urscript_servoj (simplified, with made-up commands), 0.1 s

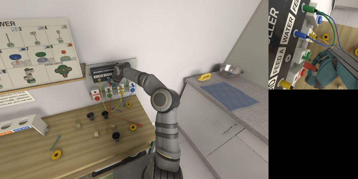R joints 32 41 57 72 -28 52 136, 647 98 297, 57 71 -41, 0 -50 -87, 3, tips 15 27 91, 17 48 91, 5 38 52. Torso joints 582. Base. Head -20 40. Camera 20 130 744, 72 -26 -64, -34 -94 0
servoj([0.5565, 0.7147, 0.9938, 1.2593, -0.4835, 0.9145, 2.3797])
rq_move(244)
set_thumb([0.015, 0.027, 0.091])
set_index([0.017, 0.048, 0.091])
set_middle([0.005, 0.038, 0.052])
set_torso([0.582])
set_base([0.000, 0.000, 0.0000])
set_head([-0.3499, 0.6973])

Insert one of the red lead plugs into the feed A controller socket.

rq_move(255)
set_thumb([0.016, 0.034, 0.088])
set_index([0.017, 0.040, 0.086])
set_base([0.000, 0.000, -0.0001])
